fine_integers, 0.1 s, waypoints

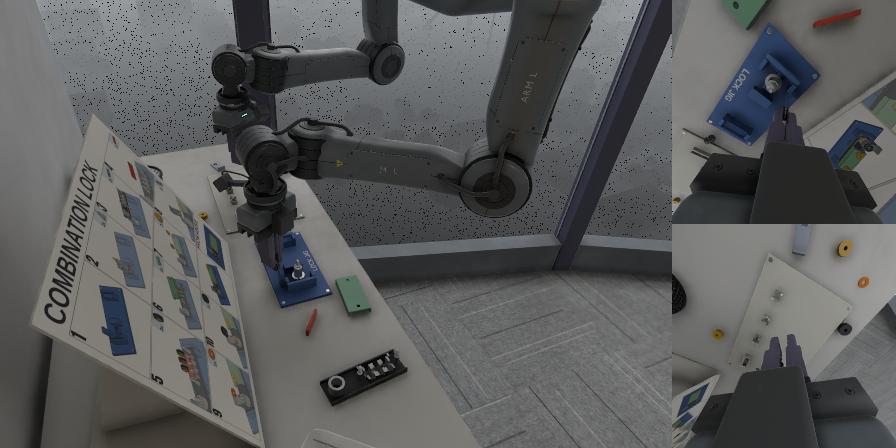R 345 -245 90, 0 0 -100, -78 -62 0, 11. L 363 81 56, 0 0 -100, 86 50 0, 6. Base. Camera 494 698 595, -31 -74 -60, -93 37 2
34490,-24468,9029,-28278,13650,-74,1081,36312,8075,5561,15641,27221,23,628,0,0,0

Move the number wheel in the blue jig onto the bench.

34504,-24458,9031,-28284,13671,-114,1081,36514,9228,9005,15649,27234,6,0,50,-29,1
